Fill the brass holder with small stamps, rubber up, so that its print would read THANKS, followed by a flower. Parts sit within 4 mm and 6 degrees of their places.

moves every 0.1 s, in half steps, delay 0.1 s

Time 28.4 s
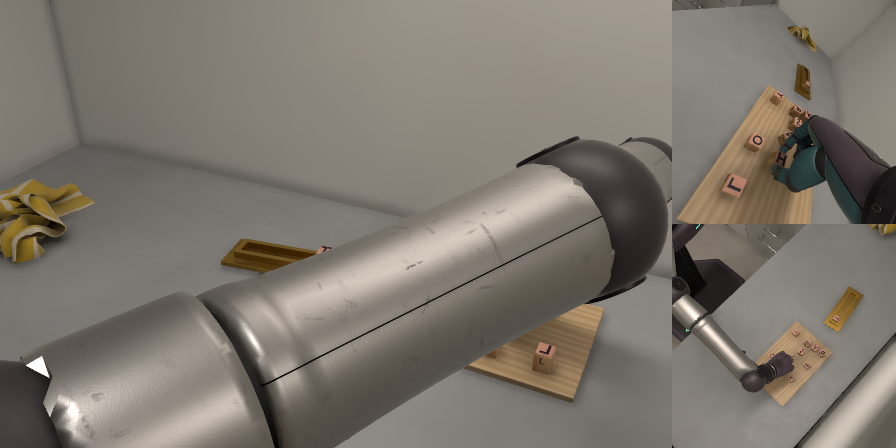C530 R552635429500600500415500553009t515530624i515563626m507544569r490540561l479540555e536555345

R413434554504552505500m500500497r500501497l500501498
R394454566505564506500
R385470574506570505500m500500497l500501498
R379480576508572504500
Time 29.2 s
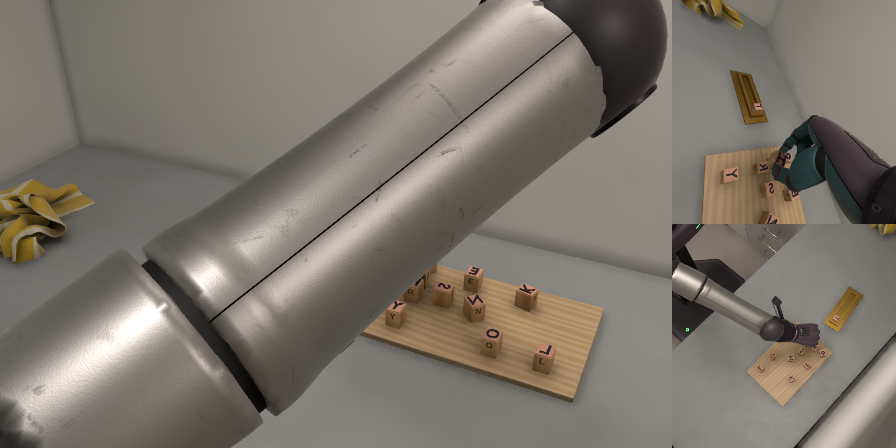C530 R519622451498600506470494595009t515530624i515563626m507545563r490542556l478542551e523524350

R390512570507566500500
R399518565509562498500
R408524561508558497500
R414526559508554497500
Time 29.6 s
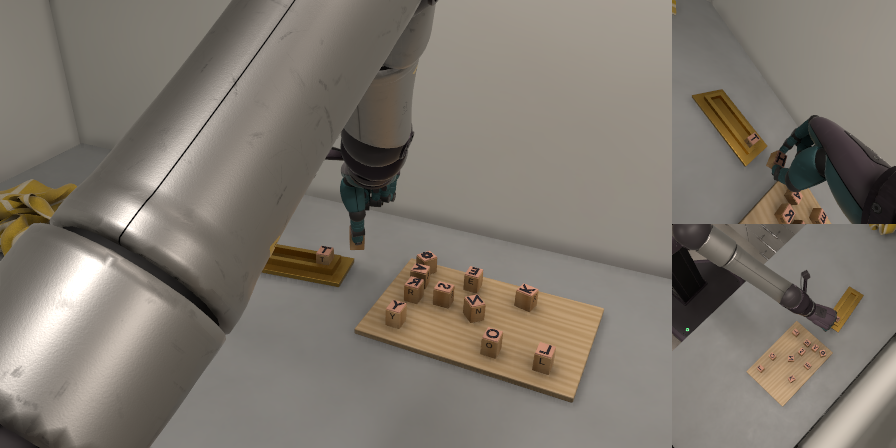C530 R501626462500600509507491599009t515530624i515563626m507545563r490543556l478542551e491516367

R428522551508544497500
R442516540506534495500
R462510527505522496500
R477506516
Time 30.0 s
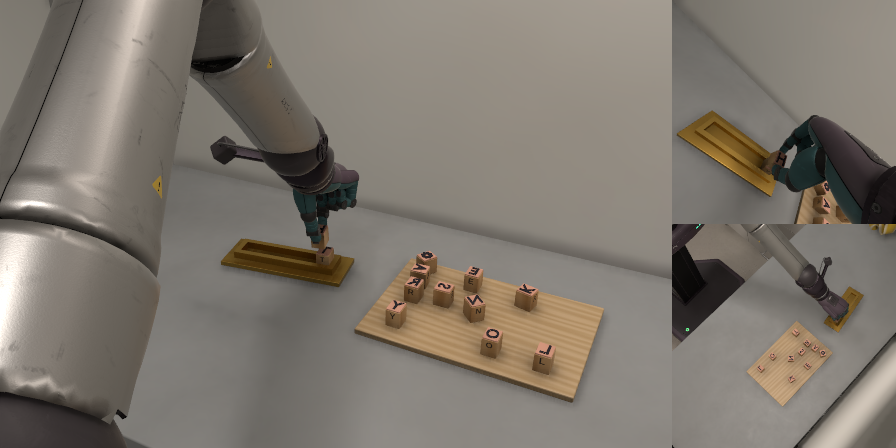C530 R490630470504599512531487594009t515530624i515563626m507545563r490543556l478542551e461522375

R488502507502506499500
hold
hold
hold
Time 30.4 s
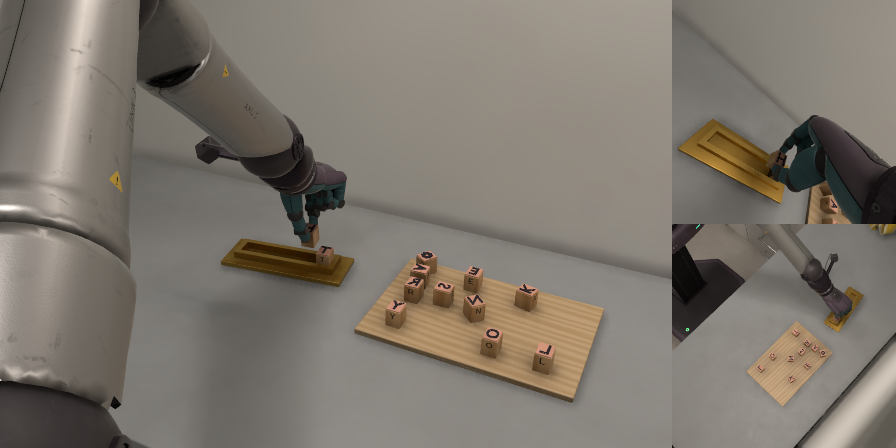C530 R487630472505599513534486593009t515530624i515563626m507545563r490543556l478542551e456524376

hold
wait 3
R503498498
R505498496
hold
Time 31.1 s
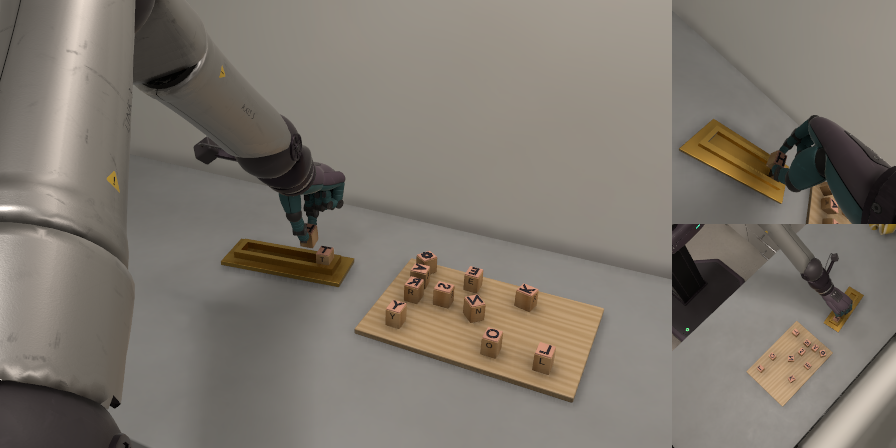C530 R487631472505599513534486593009t515530624i515563626m507545563r490543556l478542551e456524376

hold
hold
hold
R502512496
R504524495
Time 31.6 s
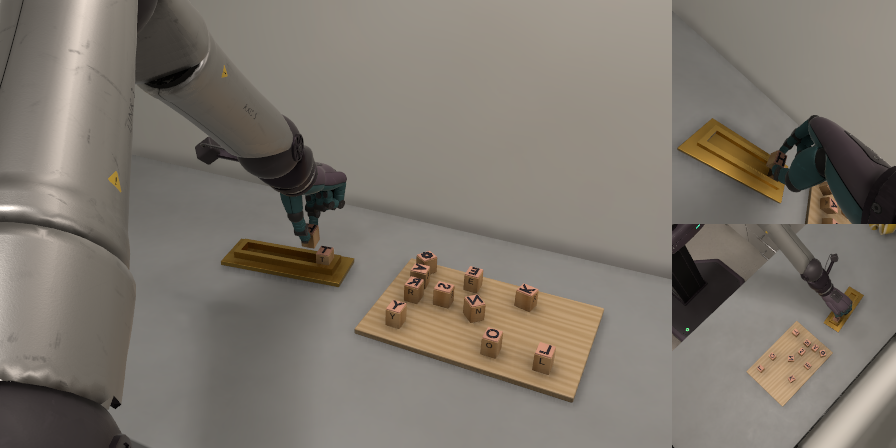C530 R488631472505599513534486593009t515530624i515563626m507545563r490543556l478542551e457524376

R504534495
R502530496
R500522493
R498512491498500501500
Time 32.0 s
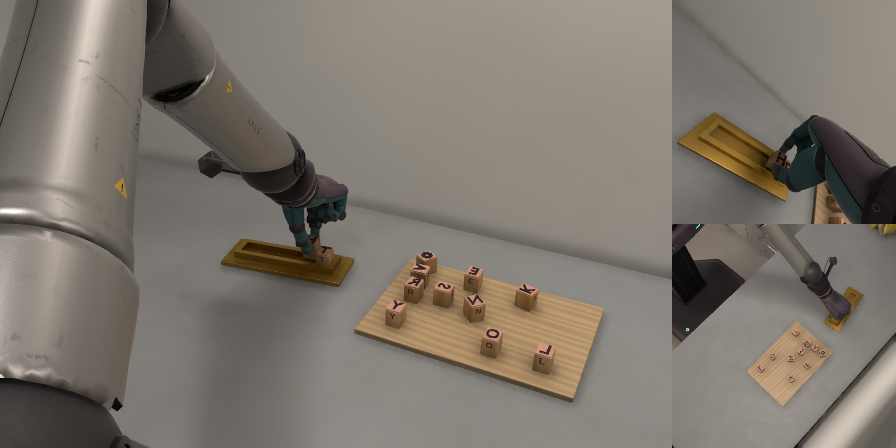C530 R488636471505599513534487593009t515530624i515563626m507545563r490543556l478542551e458527377

R499508496489500499500
R502508503479500496500
R503510508475500497500
R505508506477500500500
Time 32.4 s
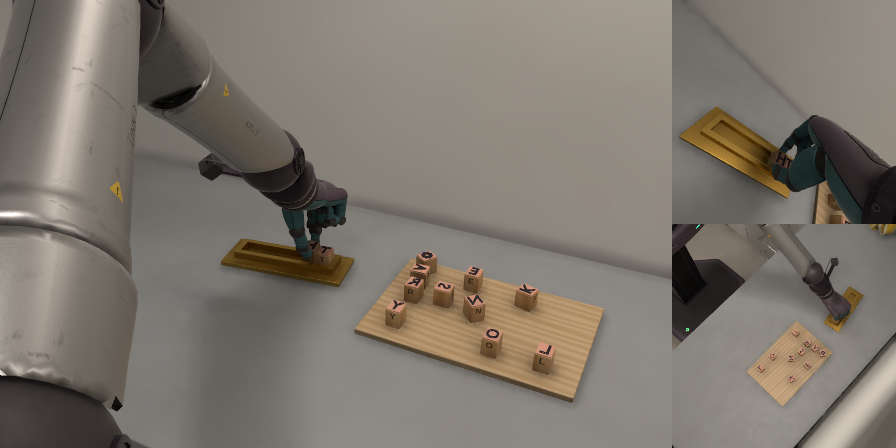C530 R488638471506600504534494594009t515530624i515563626m507545563r490543556l478542551e455531378

R508504501486500505500
R509502498496500511500
hold
hold
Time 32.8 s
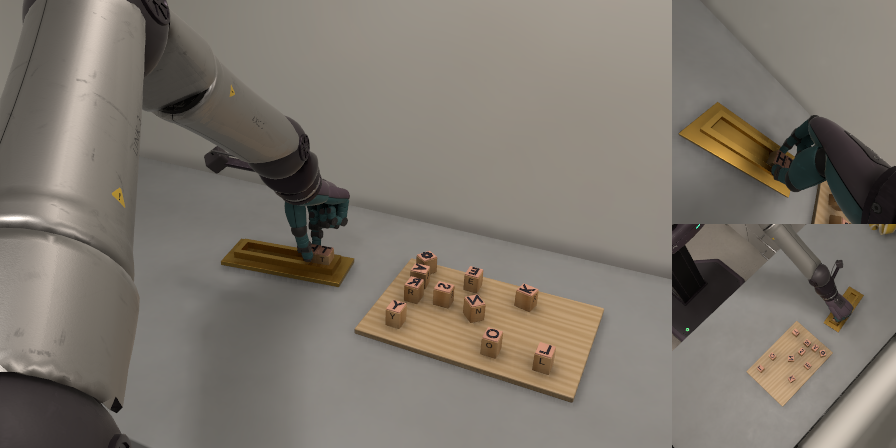C530 R489639472502600498534501594009t516530624i515563626m507545563r490543556l478542551e458532379

hold
hold
Rt501507499i501493498
Rt500502499i500497499
R502500496t500499500i500501500
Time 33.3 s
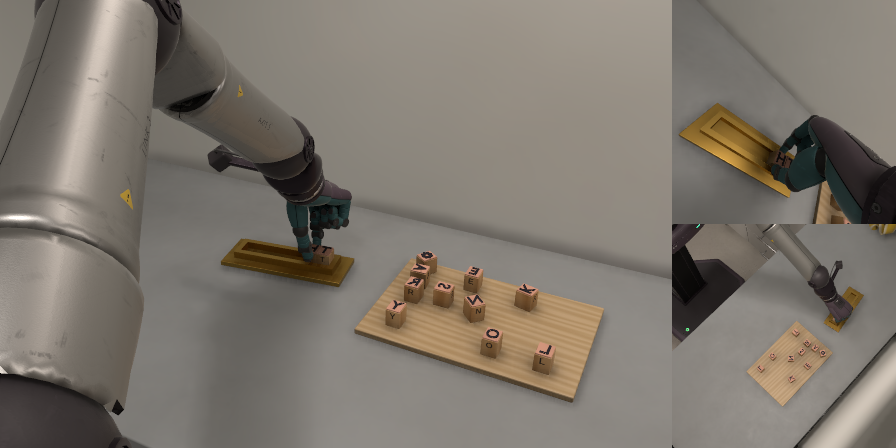C530 R489639472501600499534501594010t516529625i515563626m507545563r490543556l478542551e459532379

Rt500497500i500504500
R500500497t500495500i500505500
Rt499494500i500507500m500500502r500498504l501498502
Rt499497500i500504500m500500506r500499503l501497503
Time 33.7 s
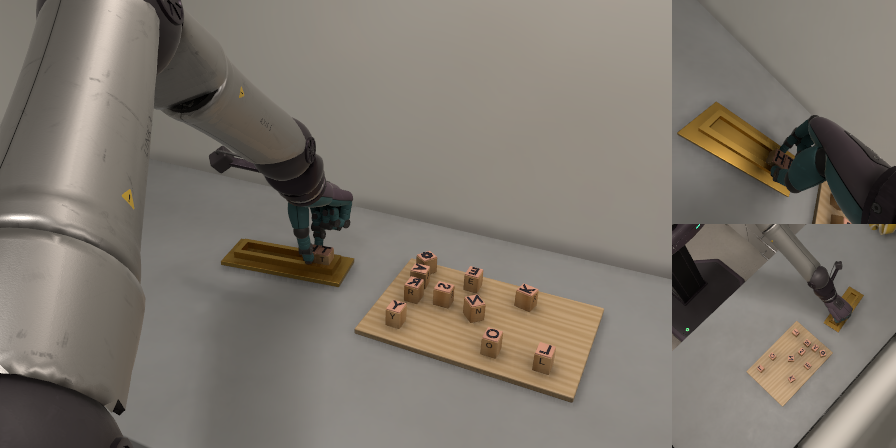C530 R489639471502600498534501594016t516526624i515567626m507545563r490543556l478542551e459532379

Rm499500507r500498507l500498505
Rm499500506r500499504
Ri500499500m500499505l500500502
R500496497m500499504r500500502l501500502
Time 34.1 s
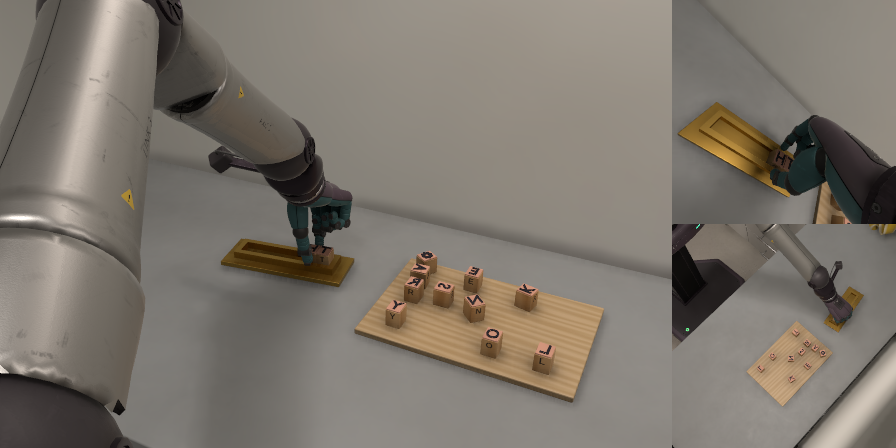C530 R489639472502600498534501594019t515523624i515571626m506544570r490541562l478539556e459532379

R500494497r500500502
R502488499r500500502
R503472498500502500500m500500501r500500502l500500502
R508454494501508502500
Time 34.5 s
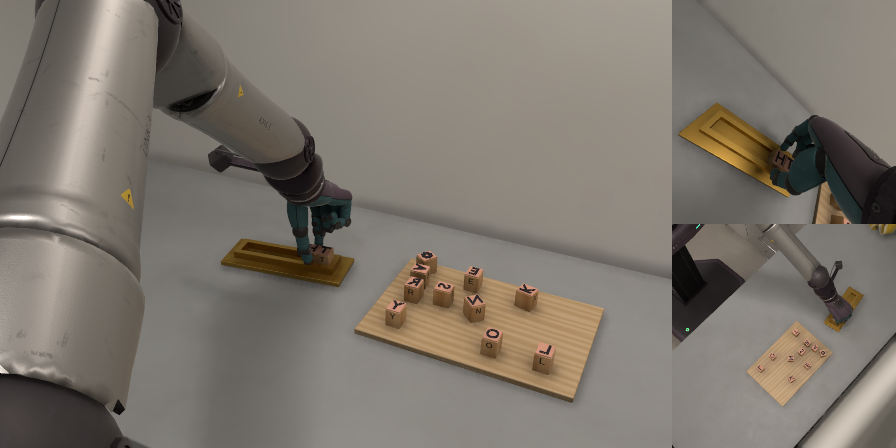C530 R489638472502600498534501594018t515523624i515570626m506543574r490541564l479539558e458531379

R522436486502528503500
R540430477505550506500r500499501
R555436470506572508500
R567450466507586510500
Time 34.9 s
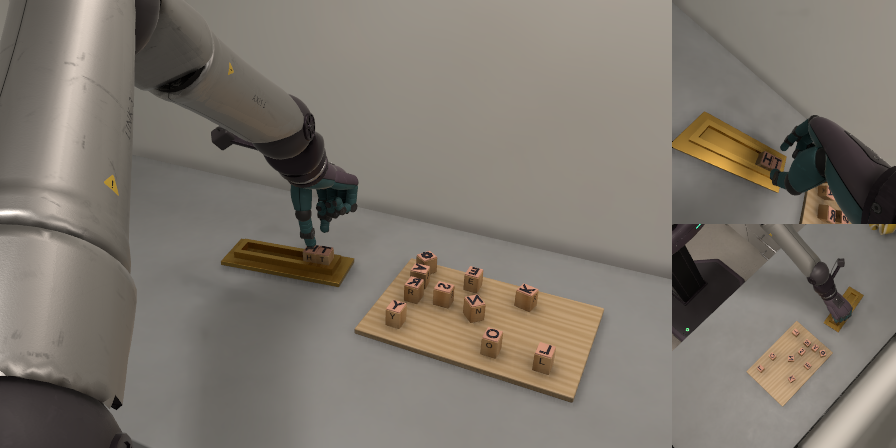C530 R492630470500600500545500589018t515523624i515570626m506543574r490541566l478539559e454528377

R573466464509594508500
R576478461510596507500
R575488460512598506500
R575496460512598503500
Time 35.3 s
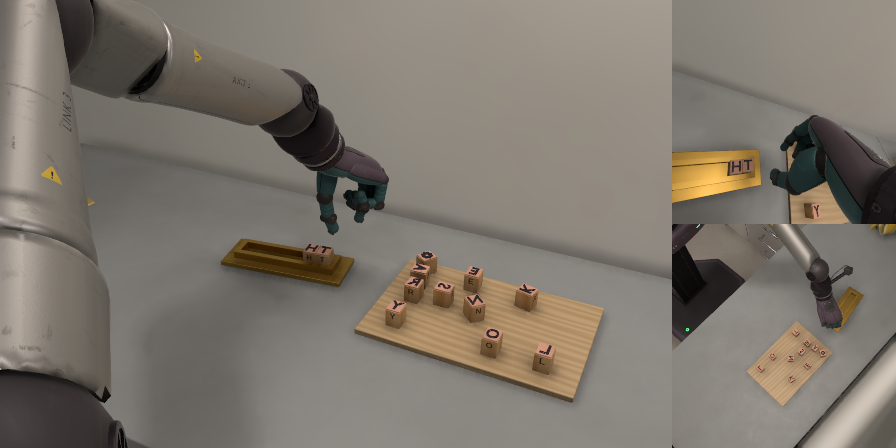C530 R504624464495600506586501551018t515524624i515570626m506543574r490540566l479539559e441535377

R572504459511598501500
R572510462513596500500
R568516463512590499500
R560522466512582499500
